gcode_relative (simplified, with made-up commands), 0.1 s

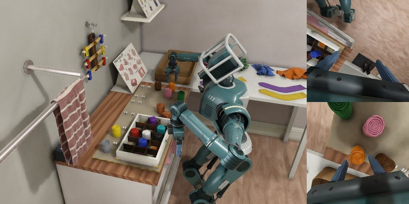R 226 -643 104, 0 0 -100, 96 29 0, 61. L 351 328 290, -1 -1 -100, 0 100 -1, 110. Base. Camera 560 1368 1210, -8 -84 -54, -100 9 0

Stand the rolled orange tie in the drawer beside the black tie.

T1 G91 G1 X-0.9 Y0.4 Z-9.9
